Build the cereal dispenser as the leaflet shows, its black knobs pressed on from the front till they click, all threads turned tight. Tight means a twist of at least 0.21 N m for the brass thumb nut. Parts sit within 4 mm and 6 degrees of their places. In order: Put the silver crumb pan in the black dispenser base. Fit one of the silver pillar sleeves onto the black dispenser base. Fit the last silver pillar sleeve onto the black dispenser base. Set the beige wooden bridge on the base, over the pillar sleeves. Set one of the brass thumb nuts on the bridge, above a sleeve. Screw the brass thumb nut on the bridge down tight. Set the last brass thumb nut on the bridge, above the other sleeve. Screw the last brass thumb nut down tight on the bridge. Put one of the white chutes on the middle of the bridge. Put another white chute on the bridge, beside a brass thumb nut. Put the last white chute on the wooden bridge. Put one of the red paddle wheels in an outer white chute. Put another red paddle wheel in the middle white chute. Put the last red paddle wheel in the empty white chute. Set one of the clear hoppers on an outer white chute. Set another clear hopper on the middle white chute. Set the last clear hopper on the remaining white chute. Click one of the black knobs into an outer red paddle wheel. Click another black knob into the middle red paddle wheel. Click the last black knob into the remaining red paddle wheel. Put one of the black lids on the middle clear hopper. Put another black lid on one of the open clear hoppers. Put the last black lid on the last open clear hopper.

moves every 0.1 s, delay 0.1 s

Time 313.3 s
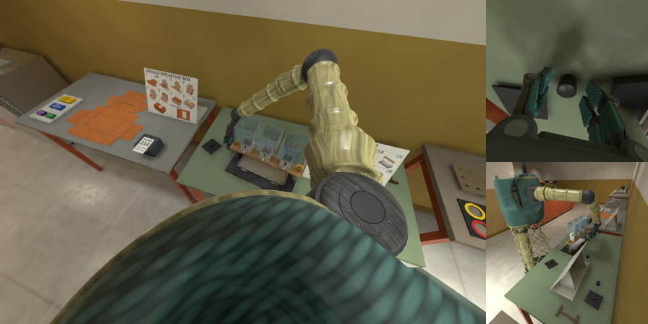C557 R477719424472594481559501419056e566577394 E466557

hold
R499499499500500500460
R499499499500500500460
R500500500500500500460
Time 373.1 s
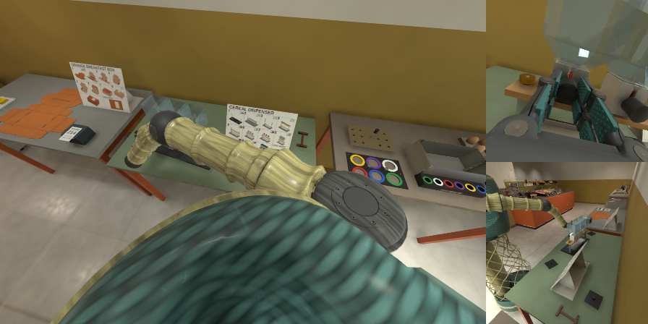C557 R376681420535500594594500465029e440598342 E466557

hold
R500500501
R499500498
R499500497
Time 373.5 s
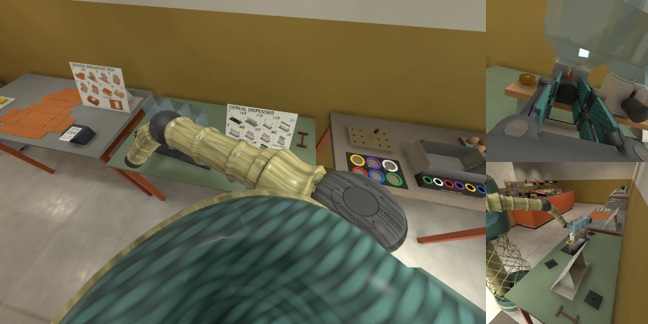C557 R376681420535500594594500465029e440598342 E466557

R499500497
R499499497
hold
hold
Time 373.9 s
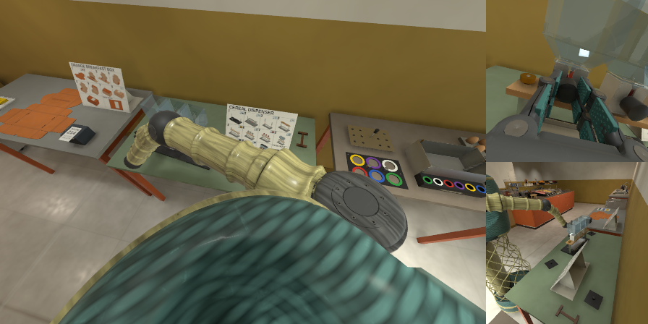C557 R376681419535500594594500465029e439598342 E466557

R500500500
R500500500500500500521
hold
hold
hold
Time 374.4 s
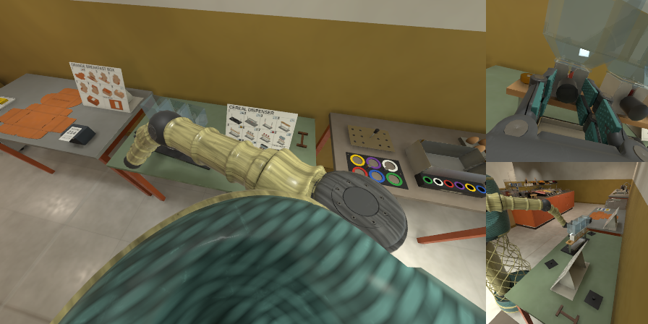C557 R376681419535500594594500465050e439598342 E466557

hold
hold
Re502503503
R500500499e508507509
Re513511514
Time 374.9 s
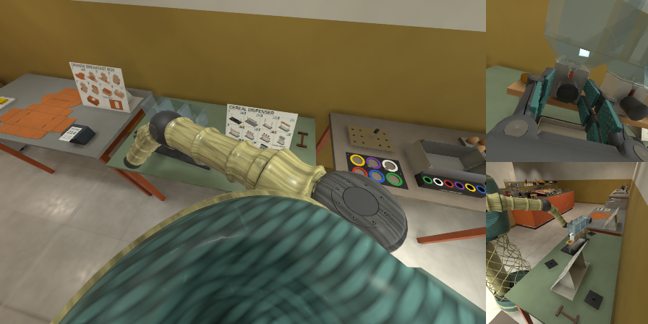C557 R376681419535500594594500465050e440598342 E466557

Re514512514
R500500500e513513511
Re511514509
Re513515510
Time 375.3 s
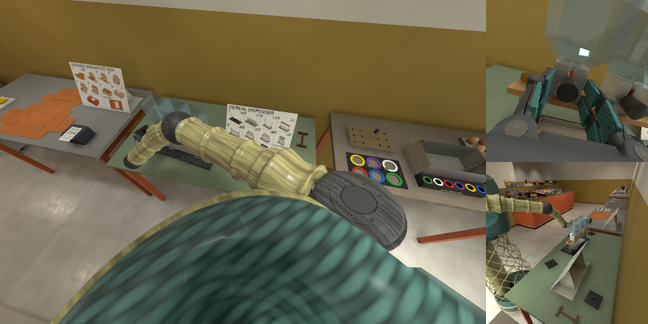C557 R376681419535500594594500465050e445603347 E466557

Re513515509
Re512514508
hold
hold
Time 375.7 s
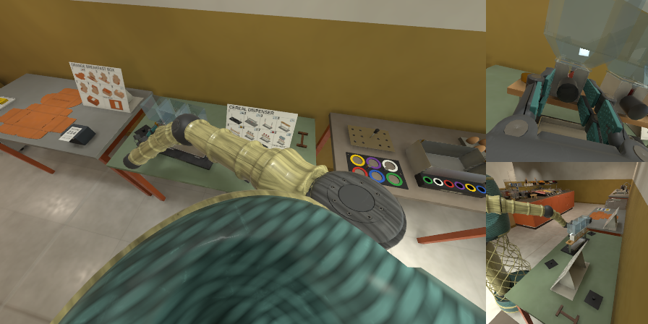C557 R376681419535500594594500465050e451609351 E466557

hold
hold
hold
R496500488e494496495
R493500474e486488489
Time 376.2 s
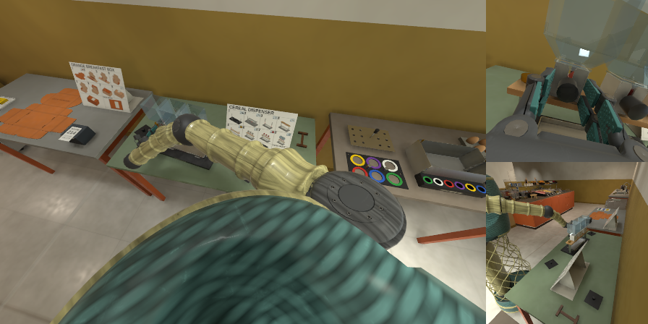C557 R376681419535500594594500465050e451610352 E466557

R491500461497500501500e481478487
R493500455491501503500e486472494
R497502454481501507500
R500503458472501511500
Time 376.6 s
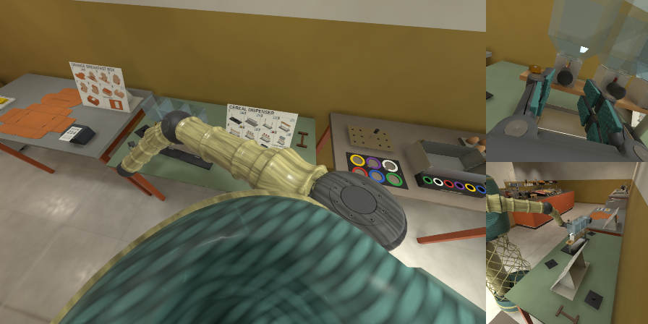C557 R373682404535506594594500465050e445601348 E466557

R501502462468501512500e525472533
R501502464467501512500e530482534
R501503466467501512500e536489534
R501502466466501513500e538494533
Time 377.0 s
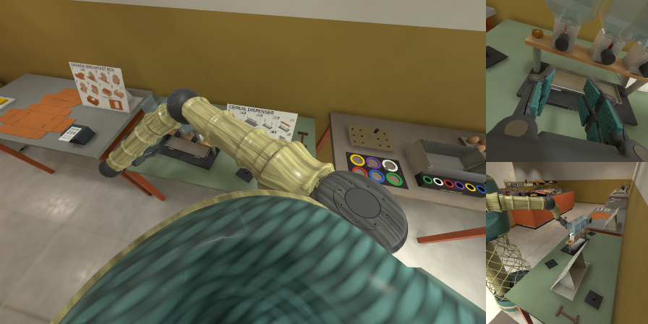C557 R372683386530551581594501465050e454589361 E466557

R501502466466500513500e540501531
R502501465467500513500e540509528
R502501463467501512500e542515525
R502501462467500512500e540522521
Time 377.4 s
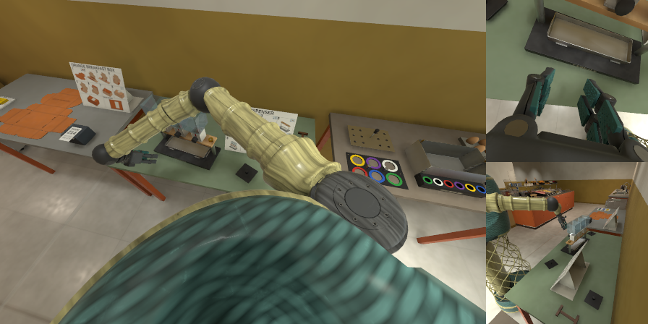C557 R372684371516587546593501465050e470589373 E466557

R501500462470500512500e536525516
R502500465475500510500e529523511
R501500479485500506500e518515506
R500500493
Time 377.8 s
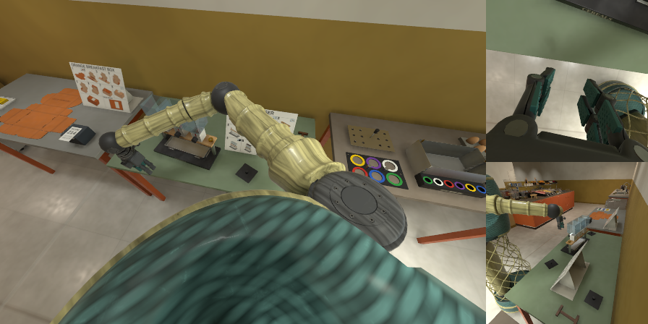C557 R373684355501600506593501464050e485598380 E466557

hold
hold
B500500499
B500500489
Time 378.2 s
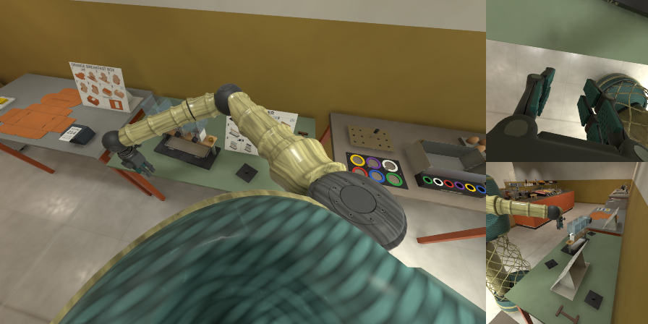C557 R373684354499600501593501464050e487600381 E466557

B500500472
R502499501 B500500459
R503499502 B500500458
B500500468
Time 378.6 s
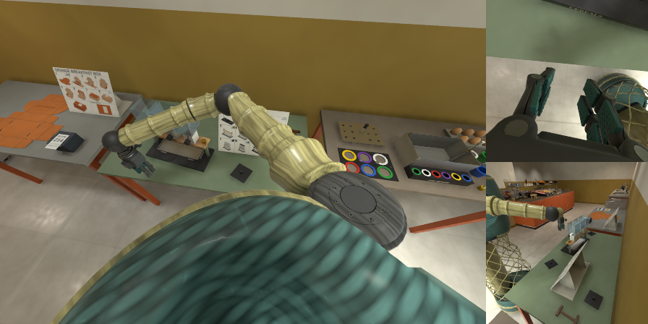C557 R374684354499600501593501464050e488600381 E466557

R498500498 B500500486
R496500497
hold
R500500500
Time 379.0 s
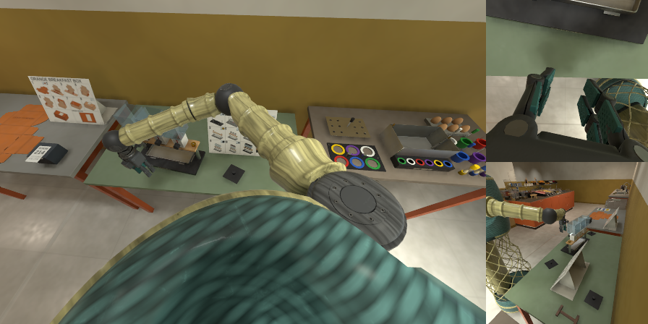C557 R373684354499600501593501464050e487600381 E466557

hold
hold
hold
R500486499500500500496
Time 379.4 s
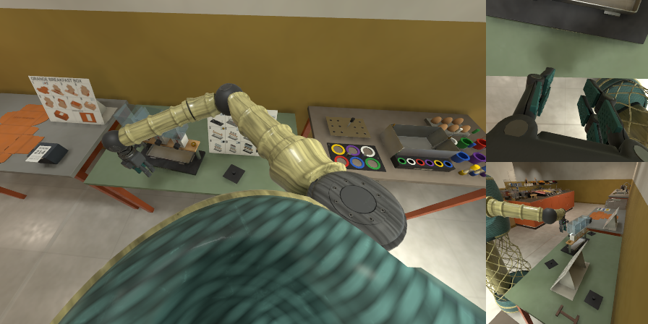C557 R373684354499600501593501464050e487600381 E466557

R501470500e501485504
R501455501e504478506
R500446500e504474506
R500440499500499499500e502468505
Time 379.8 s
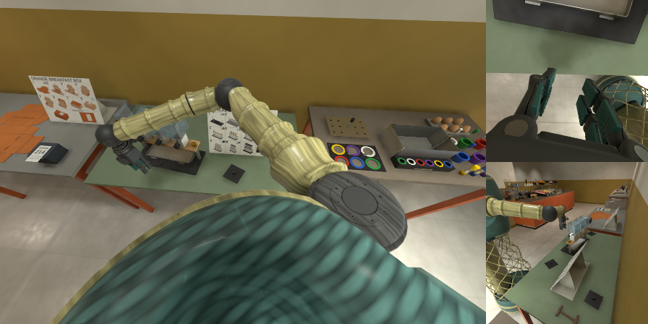C557 R373672354498600501593502464046e488594383 E466557

R500437499e501466504
R500437500e501466503
R501436501500499500500
R506438504e506467503
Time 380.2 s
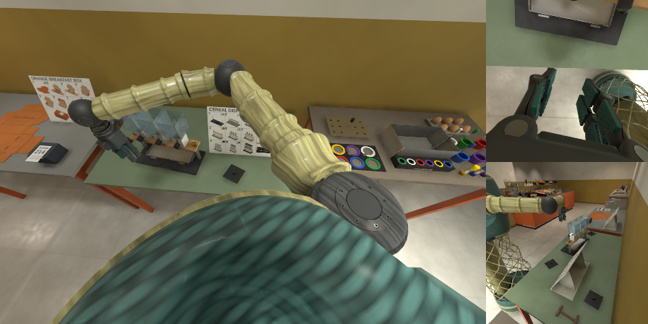C557 R373645354499600501594502465046e489579385 E466557

R513442509500499499500e513474505
R528460521e529484511
R541480533e545492516
R549498539499499500500e554500517
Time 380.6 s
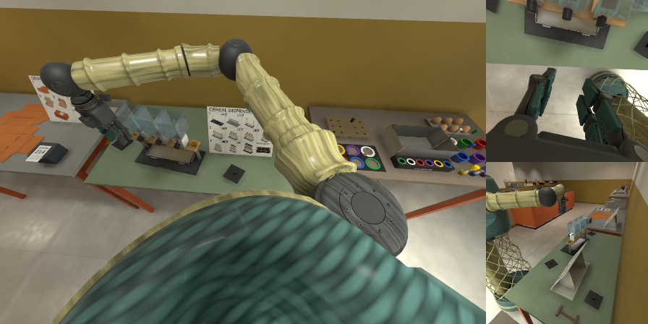C557 R380621359499600502594502466046e497567388 E466557

R551506540e556503515
R550510539500499499500e554506512
R549510538e552508509
R549511537500499499500e553507507
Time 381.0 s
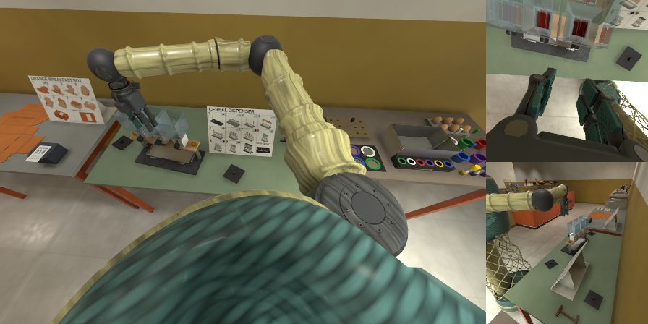C557 R402622376499600501595502467046e520568394 E466557

R550511538e553505504
R550510539500499500500e552504501
R550511538e551507500
R548508538500499499500e548505498
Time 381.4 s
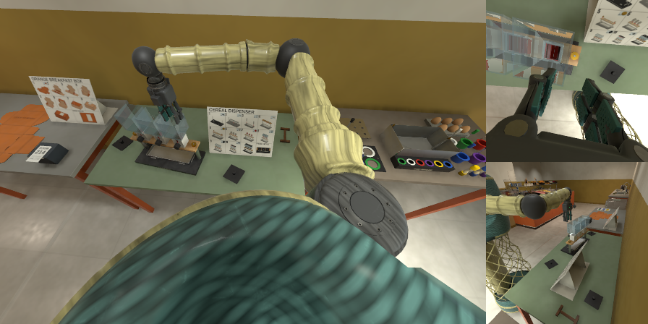C557 R424626393499600501595502469046e544570396 E466557

R549510538500499499500e546504496
R549512537500499500500e545506494
R549510538500499500500e543504493
R550509539e541502491
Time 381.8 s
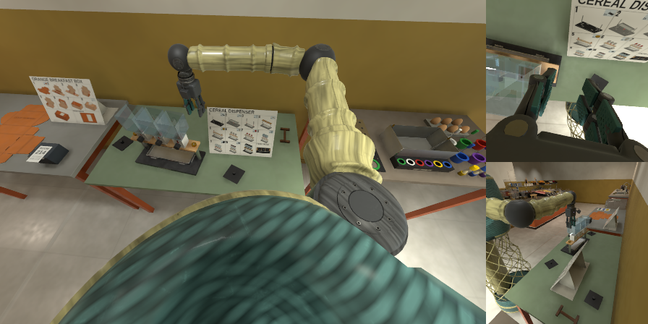C557 R446632410499600501595501470046e565574394 E466557

R549510538501499500500e538503490
R549510538501498500500e537503489
R549510538e533504489
R549509538500499499500e530504489
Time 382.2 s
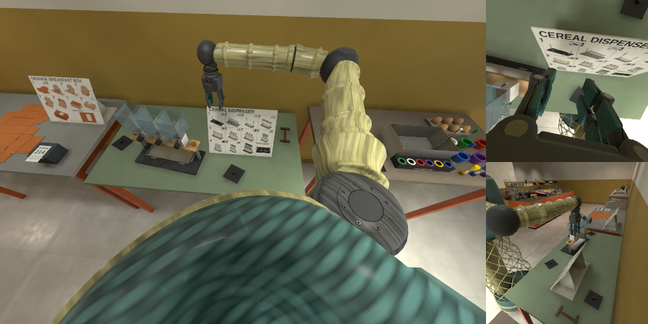C557 R468636427499600501596502472046e583575390 E466557

R548510538e526502490
R548510538501499500500e524501490
R548509538501499500500e522503490
R549509538e519502491
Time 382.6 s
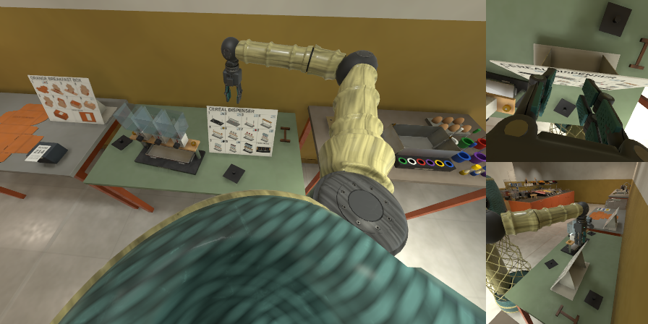C557 R490640444499600501597501474046e595575385 E466557

R549511538500499500500e516503492
R549510538e515503492
R548510538501499500500e511503494
R548514537e506504497
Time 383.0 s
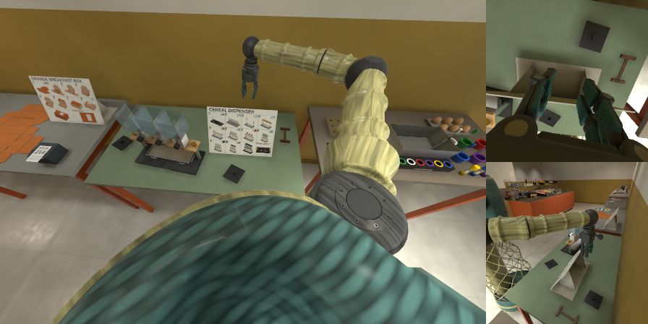C557 R512645461499600501597501475046e602577382 E466557

R545521534501499499500e503507498
R535535528
R524549520
R511557510501499500500
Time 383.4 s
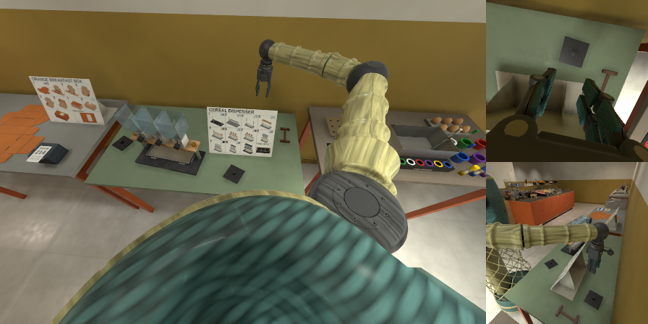C557 R532656476499600501597501476046e603581381 E466557

R502562502e490522503
R498563499e487526504
R497561498e486524503
R498553498e486521504
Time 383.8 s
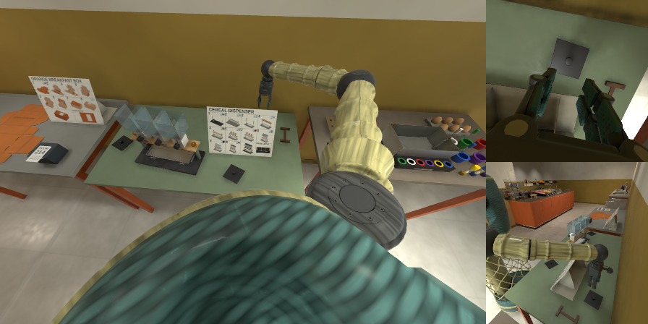C557 R536682479499600501597501477046e598589382 E466557

R497540498e489517502
R498521498
R498505498
hold
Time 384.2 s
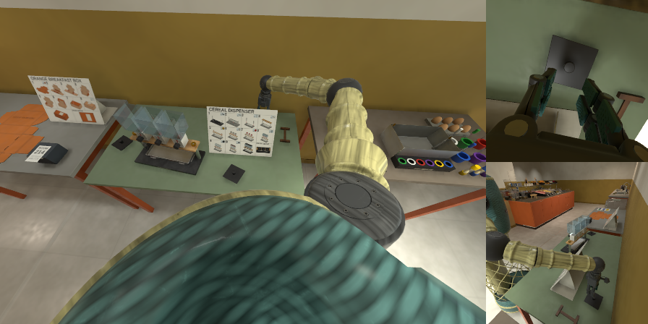C557 R536700479500600501597501477046e594596383 E466557

hold
hold
hold
hold
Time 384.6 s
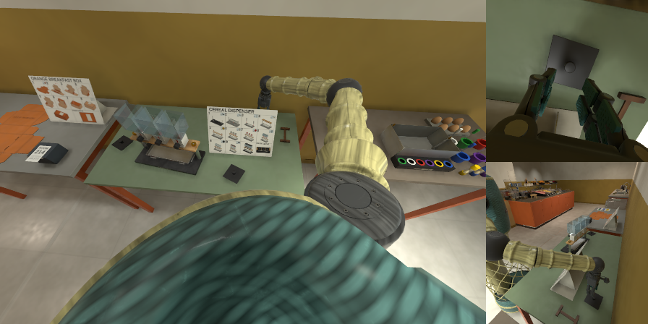C557 R536700479499600501597501478046e594596383 E466557

R499498498
hold
hold
hold
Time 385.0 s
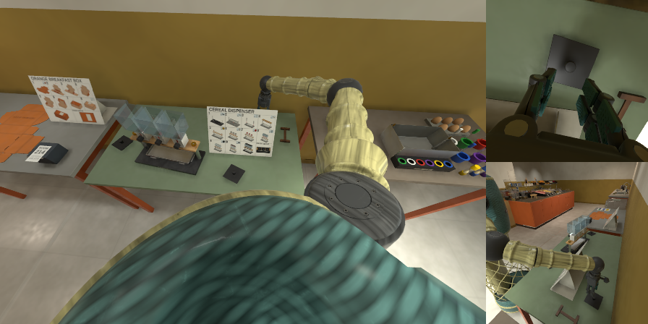C557 R536700479499600502597501478046e594596383 E466557

R500512508
R501525516
R501532514
R501530509
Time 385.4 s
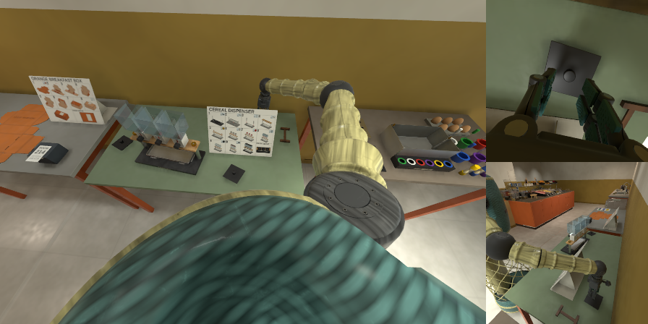C557 R536707483499600501597501477046e589599385 E466557

R501524503e486516501
R500516500e492513500
R500508499
R499502500
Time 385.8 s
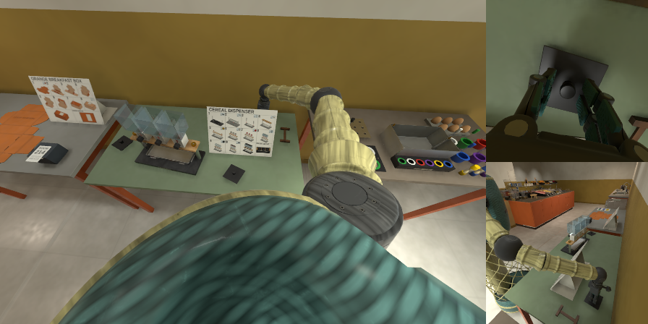C557 R537717484500600501597501478046e582606386 E466557

hold
R500499499500500500463
hold
hold
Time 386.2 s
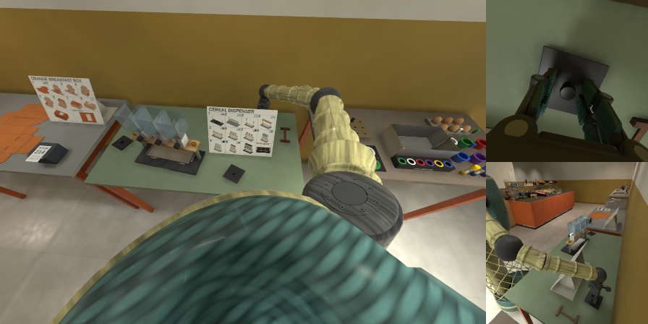C557 R537717485499600501597501478036e582606386 E466557

R499499500
hold
hold
hold
R499485499
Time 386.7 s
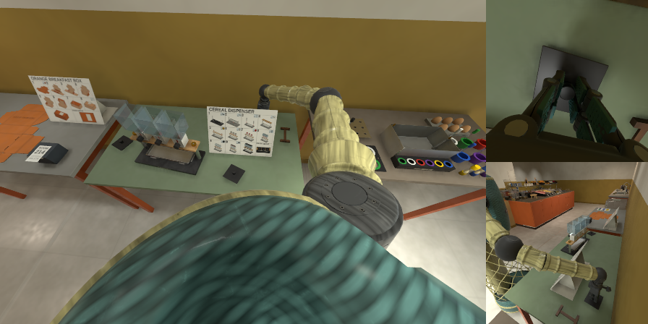C557 R537717485499600501597501478020e581606386 E466557

R498470498
R497455498e518478498
R495447496e519476498
R491441494e519473498
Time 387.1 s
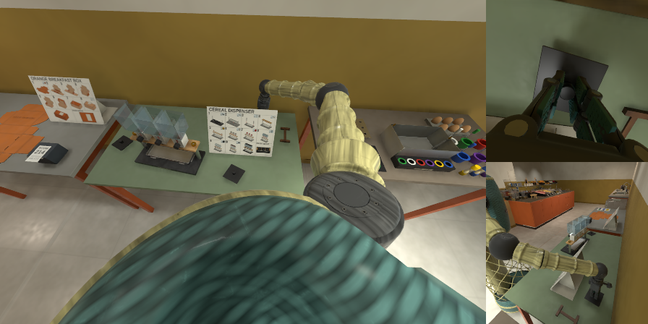C557 R536706484499600502597501478020e587600385 E466557

R485439492e516475498
R480440489e512477499
R476442487e508479499
R470446484e504481500
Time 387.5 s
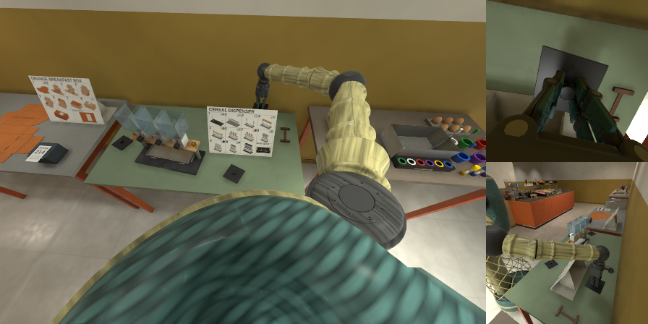C557 R530680481499600502597501477020e594589384 E466557

R466449481e500482502
R461454479e496485503
R457457478e492487504
R454461475e486488507
